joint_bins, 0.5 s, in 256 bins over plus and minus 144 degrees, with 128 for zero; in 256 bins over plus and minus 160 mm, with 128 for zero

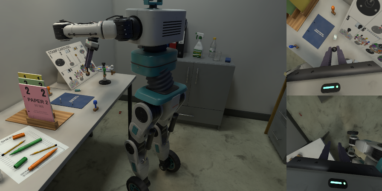R joints 96 62 -111 129 -98 76 -15, 340 -246 889, 0 0 -100, -99 13 0, 32. L joints 85 34 -89 104 75 -104 142, 461 206 938, 8 31 -95, 96 -28 -1, 21. Torso joints 388. Base. Camera -627 837 1313, 60 -67 -44, -74 -68 2

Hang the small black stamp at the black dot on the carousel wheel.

128 128 128 128 128 128 128 63 125 116 127 115 128 128 137 25 127 128 128 128
